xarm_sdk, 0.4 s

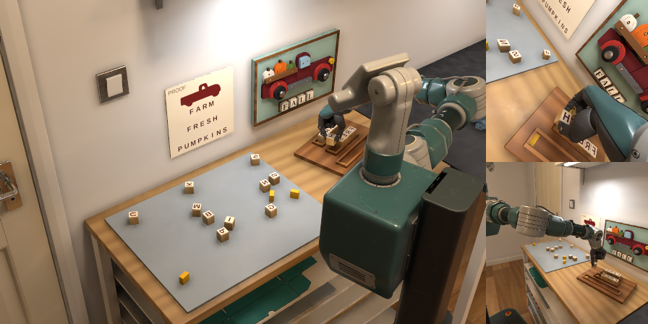R 444 -537 95, -9 -1 -100, 99 13 -9, 11, tips 15 28 124, 16 64 125, 6 45 63, -10 43 56, -22 41 51. Base. Camera -325 937 1220, 48 -64 -60, -80 -61 0
arm.set_servo_cartesian([444.2, -537.2, 95.0, -174.9, 0.2, 97.7])
arm.set_gripper_position(98)
arm.move_thumb(15.2, 28.4, 123.9)
arm.move_index(15.7, 64.1, 125.1)
arm.move_middle(6.3, 44.9, 63.1)
arm.move_ring(-9.9, 43.2, 55.7)
arm.move_little(-21.7, 41.4, 50.6)
base.move(0.0, 0.0, 0.0)

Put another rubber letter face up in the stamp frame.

arm.set_servo_cartesian([445.2, -576.2, 65.2, -174.5, 0.7, 90.4])
arm.set_gripper_position(0)
arm.move_thumb(16.2, 41.6, 120.4)
arm.move_index(17.6, 50.8, 121.0)
arm.move_middle(6.3, 45.0, 63.1)
arm.move_ring(-10.0, 43.5, 55.5)
arm.move_little(-21.3, 41.4, 50.6)
base.move(0.1, 0.0, 0.0)
